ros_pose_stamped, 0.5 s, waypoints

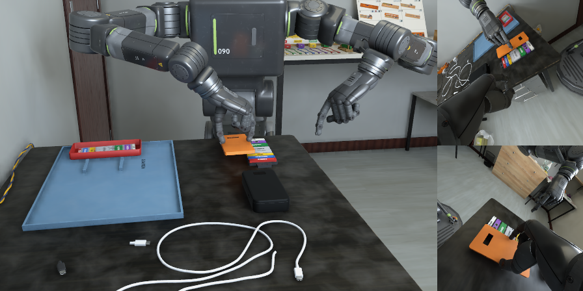R 456 5 794, -4 3 -100, -16 99 3, 33, tips 15 14 125, 15 79 125, 7 45 64, -10 43 57, -22 41 51. L 464 265 822, -3 11 -99, -29 95 11, 0, tips 33 -77 94, 28 -109 121, 6 -41 64, -10 -37 59, -22 -37 55. Base. Camera 1502 32 1161, -94 -6 -35, -6 100 -1
right_pose: {position: {x: 0.4561, y: 0.0055, z: 0.7935}, orientation: {x: 0.083, y: -0.996, z: -0.014, w: 0.020}}
right_gripper: {position: 0.0332}
right_thumb: {thumb_x: 0.0153, thumb_y: 0.0138, thumb_z: 0.1246}
right_index: {index_x: 0.0148, index_y: 0.0794, index_z: 0.1253}
right_middle: {middle_x: 0.0065, middle_y: 0.0447, middle_z: 0.0637}
right_ring: {ring_x: -0.0097, ring_y: 0.0430, ring_z: 0.0568}
right_little: {little_x: -0.0221, little_y: 0.0412, little_z: 0.0511}
left_pose: {position: {x: 0.4640, y: 0.2649, z: 0.8220}, orientation: {x: 0.149, y: -0.987, z: -0.057, w: 0.005}}
left_gripper: {position: 0.0000}
left_thumb: {thumb_x: 0.0332, thumb_y: -0.0774, thumb_z: 0.0945}
left_index: {index_x: 0.0284, index_y: -0.1094, index_z: 0.1213}
left_middle: {middle_x: 0.0056, middle_y: -0.0405, middle_z: 0.0642}
left_ring: {ring_x: -0.0098, ring_y: -0.0372, ring_z: 0.0589}
left_little: {little_x: -0.0221, little_y: -0.0375, little_z: 0.0546}
base: {forward: 0.0000, left: 0.0000, turn_left: 0.000}

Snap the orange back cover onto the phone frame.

right_pose: {position: {x: 0.4515, y: 0.0491, z: 0.7917}, orientation: {x: 0.083, y: -0.995, z: -0.028, w: 0.056}}
right_gripper: {position: 0.0181}
right_thumb: {thumb_x: 0.0162, thumb_y: 0.0318, thumb_z: 0.1220}
right_index: {index_x: 0.0167, index_y: 0.0625, index_z: 0.1228}
right_middle: {middle_x: 0.0065, middle_y: 0.0447, middle_z: 0.0640}
right_ring: {ring_x: -0.0098, ring_y: 0.0430, ring_z: 0.0571}
right_little: {little_x: -0.0218, little_y: 0.0411, little_z: 0.0513}
left_pose: {position: {x: 0.4641, y: 0.2652, z: 0.8217}, orientation: {x: 0.149, y: -0.987, z: -0.057, w: 0.005}}
left_thumb: {thumb_x: 0.0333, thumb_y: -0.0776, thumb_z: 0.0944}
left_index: {index_x: 0.0283, index_y: -0.1095, index_z: 0.1213}
left_middle: {middle_x: 0.0057, middle_y: -0.0403, middle_z: 0.0647}
left_ring: {ring_x: -0.0097, ring_y: -0.0372, ring_z: 0.0595}
left_little: {little_x: -0.0216, little_y: -0.0375, little_z: 0.0546}
